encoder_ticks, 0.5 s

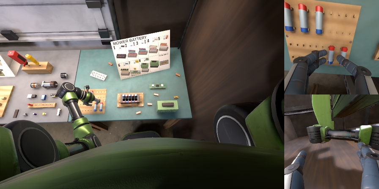R joints 0 -60 99 2 109 0, -1 -228 1275, -13 -2 99, -99 3 -13, 126, tips 0 -75 146, 12 74 147, -12 74 147. L joints 24 -2 92 36 -109 67, 408 302 919, -1 0 -100, -8 -100 0, 24, tips 0 21 145, 12 -20 146, -12 -21 147. Torso joints 814. Base. Head -7 68. Camera 86 -8 1794, 37 -4 -93, -12 -99 0
2048,1366,3170,2069,3287,2050,126,0,-75,146,12,74,147,-12,74,147,2326,2027,3093,2461,812,2810,24,0,21,145,12,-20,146,-12,-21,147,814,0,0,2048,1970,2824

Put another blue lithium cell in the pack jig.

2048,1366,3169,2069,3287,2050,126,0,-75,146,12,74,147,-12,74,147,2324,2029,3070,2455,832,2797,24,0,21,145,12,-20,146,-12,-21,146,814,0,0,2048,1969,2823
